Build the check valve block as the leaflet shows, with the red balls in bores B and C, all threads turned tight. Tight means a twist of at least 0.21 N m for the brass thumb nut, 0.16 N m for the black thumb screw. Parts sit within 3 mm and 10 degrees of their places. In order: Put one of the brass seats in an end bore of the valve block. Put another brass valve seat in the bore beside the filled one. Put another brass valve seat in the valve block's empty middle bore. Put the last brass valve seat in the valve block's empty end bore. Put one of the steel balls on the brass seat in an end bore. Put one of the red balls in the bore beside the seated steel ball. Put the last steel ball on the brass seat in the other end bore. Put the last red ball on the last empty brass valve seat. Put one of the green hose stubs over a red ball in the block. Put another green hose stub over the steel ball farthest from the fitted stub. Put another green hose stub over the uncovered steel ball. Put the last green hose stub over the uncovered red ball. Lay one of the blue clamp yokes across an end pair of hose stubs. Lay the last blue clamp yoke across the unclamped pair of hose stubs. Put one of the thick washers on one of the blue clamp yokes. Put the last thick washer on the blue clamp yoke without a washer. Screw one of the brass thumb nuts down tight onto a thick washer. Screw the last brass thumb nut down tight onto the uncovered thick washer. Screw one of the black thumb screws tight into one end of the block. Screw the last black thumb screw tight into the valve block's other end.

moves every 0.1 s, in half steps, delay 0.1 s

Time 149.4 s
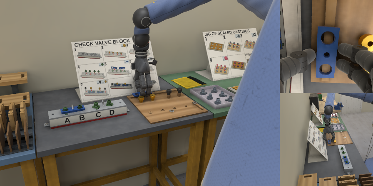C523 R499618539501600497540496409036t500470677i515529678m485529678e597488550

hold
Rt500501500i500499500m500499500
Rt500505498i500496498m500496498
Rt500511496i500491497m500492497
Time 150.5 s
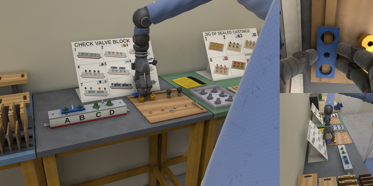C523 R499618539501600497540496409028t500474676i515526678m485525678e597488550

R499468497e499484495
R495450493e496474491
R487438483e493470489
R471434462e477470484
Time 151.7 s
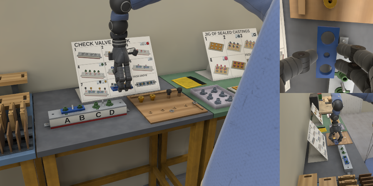C523 R474599510502600497540496409028t500474676i515525678m485525678e574476539

R436498422
R445502431
R452504443
R467506458
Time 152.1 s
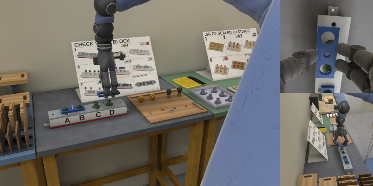C523 R461600496502600497540496409028t500474676i515525678m485525678e558477533

R478508469
R490504485e483506493
R497500494
hold
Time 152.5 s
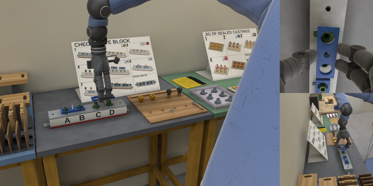C523 R457602491502600497540496409028t500474676i515525678m485525678e551479530

hold
hold
R498500496498500499500
R497502498497500498500
R498504499
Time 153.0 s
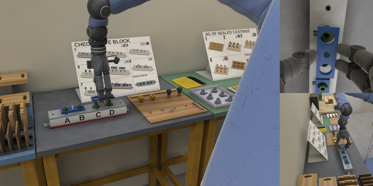C523 R457602491502600496540495409028t500474676i515525678m485525678e551479530

R501504498
R500504496
R500506496
R499508497
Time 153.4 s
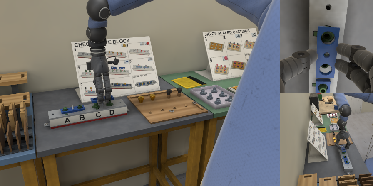C523 R457603491502600495540494409028t500474676i515525678m485525678e551480530

R501508498
R501508498
R501508498
R499508497
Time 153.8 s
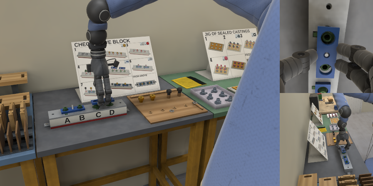C523 R457606491502600495540495409028t500474676i515525678m485525677e550482531

R500508496
hold
hold
hold
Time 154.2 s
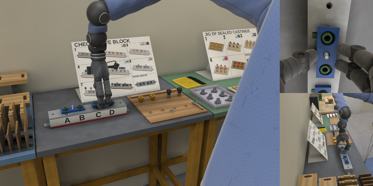C523 R457608491502600495540495409028t500474676i515525678m485525677e550483531

R501498498t500510497i500491498m500491498
Rt500502499i500498499m500498499
Rt500499500i500501500m500501500
Rt500498500i500502500m500502500
R499496497501500498500t500497500i500504500m500504500
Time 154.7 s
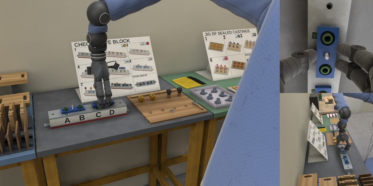C523 R457608491502600495540495409032t500472676i515527678m485527678e550483531

Rt500497500
Rt500497500m500503500
Rt500498500
Rt500498500i500501500
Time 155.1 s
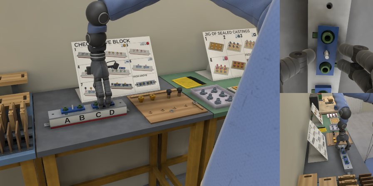C523 R457608491503600495540495409038t500469676i515530678m485530678e549483530

Rm500501500
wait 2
R500474496
R500452496502500501500
R500444496e513468494
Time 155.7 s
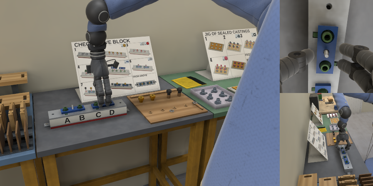C523 R457605491503600495540495409040t500468676i515531678m485531678e550482530

R500454496502500501500e508474493
R499472497502500501500e505486496
hold
hold
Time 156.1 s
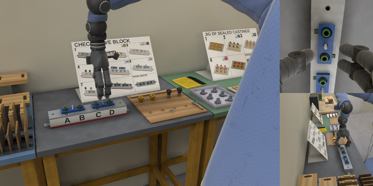C523 R457597491502600497540496408041t500468676i515531678m485531678e552476529

hold
Ri500501500
Rt500491503i500509503m500509503
Rt500473506i500526505m500526505
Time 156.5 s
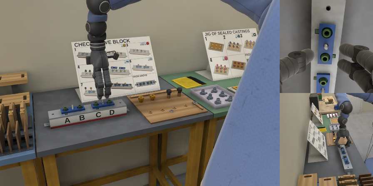C523 R457597491502600497540496409044t500466677i515533679m485532678e552476529

Rt500452503i500547503m500547503
Rt500454499i500548498m500548498
Rt500468496i500531496m500531496
Rt500483495i500517495m500517495
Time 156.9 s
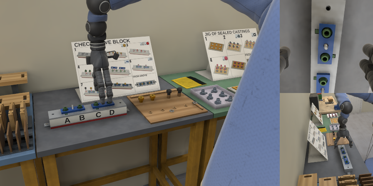C523 R457597491502600497540496409138t500419680i515579682m485579681e552476529

hold
hold
R505482499t500503499i500497499m500497499
R516468500502500501500t500512500i500488500m500488500
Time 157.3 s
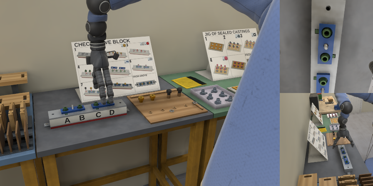C523 R457597491502600497540496409152t500409677i515589678m485589678e552476529

R540468507t500512500i500488500m500488500
R566478513t500511500i500489500m500488500
R592486520502500501500t500507500i500489500m500488500e580490534
R604490523t500506500i500489500m500488500e592490537
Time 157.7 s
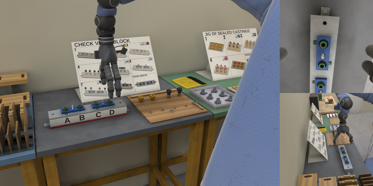C523 R467592493501600498540498408129t500423677i515575678m485574678e561473532

R609494523t500505500i500489500m500488500e596498537
R609496523501500498500t500507500i500489500m500488500e598502533
R609498523t500507499i500489500m500488500e602506531
R611498524501500498500t500508499i500488500m500488500e606508528
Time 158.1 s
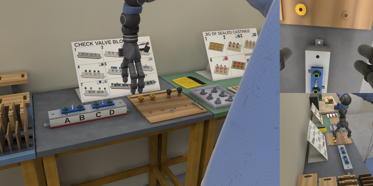C523 R490591499500600499540499409108t500430677i515561678m485560678e582471540

R612496525t500509500i500488500m500488499e611508524
R611496524501500498500t500509500i500488497m500488494e610512522
R609496523t500510500i500488491m500488488e613514516
R611498524t500510500i500488486m500487484
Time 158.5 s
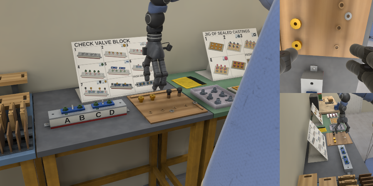C523 R514591504499600500540500409082t500441677i515547677m485544675e606472545

R609498523t500509500i500488485m500489488
R611498524t500512493i500489490m500490493
R611506524t500512488i500490495m500490498e618536499
R608516525t500512484i500491498e619538494
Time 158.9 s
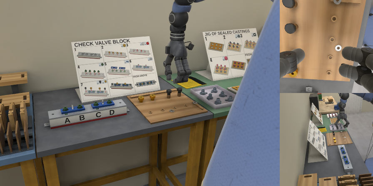C523 R537591510499600499541500409054t500454673i515531661m485530660e632477547

R598536522t500512488i500495500m500495500
R589554518t500509493i500495500m500495500
R562566513t500507498i500495501
R536566505t500505500i500496500
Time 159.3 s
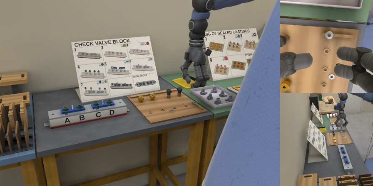C523 R558600515500600499540499409032t500469659i515524660m485523660e655488546

R515554502t500505500e510530506
R505538499t500507500
R502520497
Rt500501499i500499499m500499499
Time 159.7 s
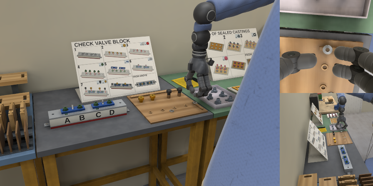C523 R561611515501600499540499409023t500475659i515521660m485521660e658495547

Rt500502499i500497499m500497499
Rt500500499i500499500m500499500
Rt500503499i500498499m500498499
Rt500501501i500501501m500501501
hold
R499496497
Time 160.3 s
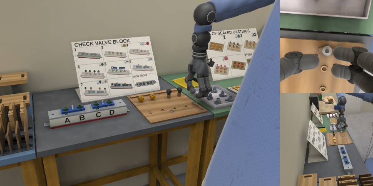C523 R561612515500600499540499409020t500478659i515520660m485520660e658495547

Ri500501500m500501500
hold
R499498497
hold
R499510497
R499532495
R499542495
R500536496503500499500
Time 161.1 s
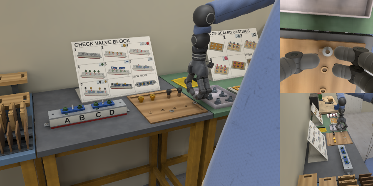C523 R560615515500600499540499409020t500478659i515520660m485520660e656497548

R500520496
R500506496
hold
hold
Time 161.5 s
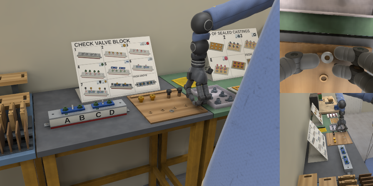C523 R561621515501600500540500408020t500478659i515521660m485520660e654499549

hold
R499500497
R499504497e503502499
R499508497e504504500
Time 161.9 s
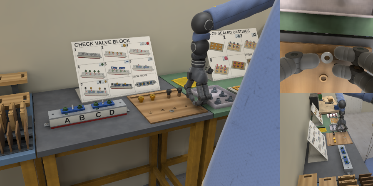C523 R560621515501600500540500408020t500478659i515521660m485520660e654499549

R499496497e507506500
hold
hold
hold
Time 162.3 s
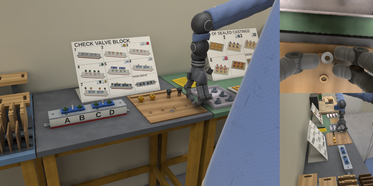C523 R560621515501600500540500408020t500478659i515521660m485520660e654499549

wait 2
Rt500502500i500498500m500498500
Rt500505500i500495500m500495500
R499498497499502502500t500505500
Rt500504500i500495500m500495500
R502498497t500503500i500495500m500495500
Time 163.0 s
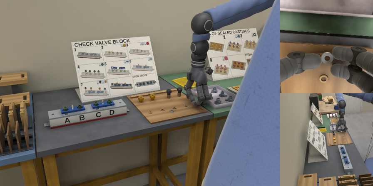C523 R560621515500600500540500408012t500482659i515517660m485517660e654499549

Rt500503500i500495500m500495500
Rt500504500i500495500m500495500
Rt500499500i500494500m500495500
Ri500494499m500494499
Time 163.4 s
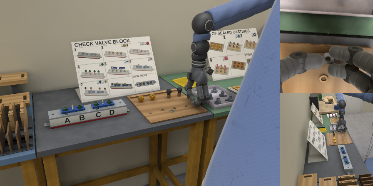C523 R560621515500600500540500408005t500484659i515513661m485512661e655500549

Rt500502498i500498498m500498498
Rt500505498i500498498m500499498
Ri500499498m500499498
R499492497
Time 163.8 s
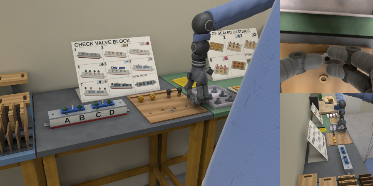C523 R561621515500600500540500408005t500484659i515511661m485511661e655500549

R499484497
R498468496
R494452494
R475438491
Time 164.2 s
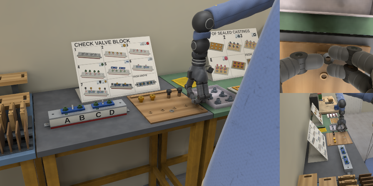C523 R560618515500600500540500408005t500485659i515512661m485512661e656499549

R453432485e462454499
R429440480e432446502
R409454473e409448506
R398472469e390460506
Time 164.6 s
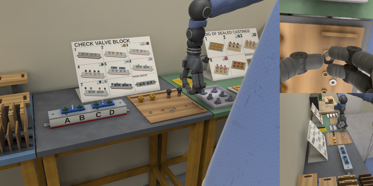C523 R549605512500600500540500408005t500485659i515512661m485512661e641486549

R394484467e384472505
R394492467e386480502
R396496468e391486497
R393498469e393490494
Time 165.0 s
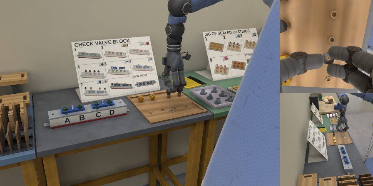C523 R529602506501600500540500408005t500485659i515512661m485512661e621481549

R393498469e395494490
R393496469e398494485
R394498467e399502484
R396498468e404502479
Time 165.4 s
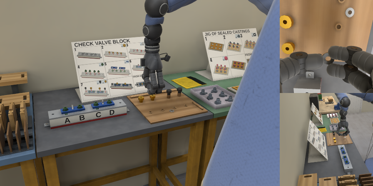C523 R507602500501600500540499408004t500485659i515512661m485512661e596478546

R394496467e404502475
R394496467e406502471
R393498469e407506470
R395498470e409508466
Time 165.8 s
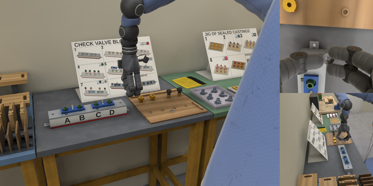C523 R484602494501600500540499408004t500485659i515512661m485512661e573477540

R396498468e411510463
R394496467e413510459
R394496467e413512455
R394498467e412516452
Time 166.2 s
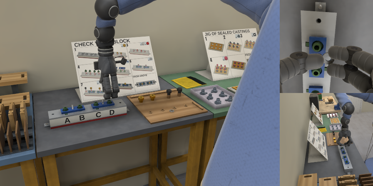C523 R461602488501600500540499408004t500485659i515512661m485512661e553478531

R395500470e416516450
R403502472e423514449
R415504475e433516452
R434506478e447518463
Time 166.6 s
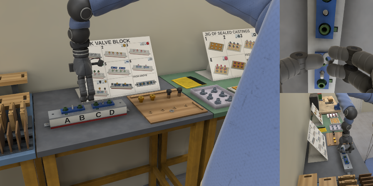C523 R439602482501600499540499408004t500485659i515512661m485512661e535481519

R452508484e460518473
R473508491
R491508495
hold
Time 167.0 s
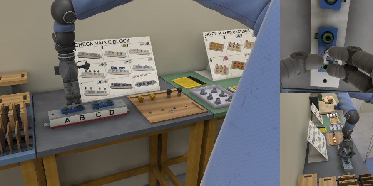C523 R428604479501600500540499408004t500485659i515512661m485512661e526483513

hold
hold
R499498497
hold
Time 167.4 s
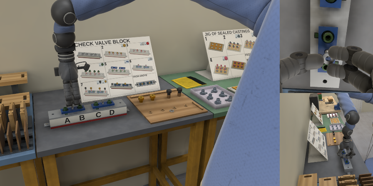C523 R428605479500600500540500408004t500485659i515512661m485512661e526484513

hold
hold
R501498498
hold
R502498497
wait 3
